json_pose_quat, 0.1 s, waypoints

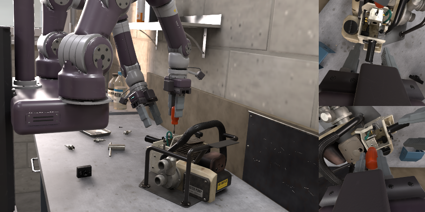R 430 6 1128, 0 0 -100, -13 99 0, 25. L 392 98 1073, 22 -53 -82, -92 -38 0, 50. Base. Camera -171 -1049 1394, 44 87 -20, 89 -44 5
{"right": {"position": [0.430, 0.006, 1.128], "rotation": [0.000, 0.064, -0.998, 0.002], "gripper": 0.025}, "left": {"position": [0.392, 0.098, 1.073], "rotation": [0.166, 0.792, -0.530, 0.252], "gripper": 0.050}, "base": [0.000, 0.000, 0.000]}

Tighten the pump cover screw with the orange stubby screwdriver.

{"right": {"position": [0.430, 0.006, 1.125], "rotation": [0.001, 0.110, -0.994, 0.003], "gripper": 0.000}}
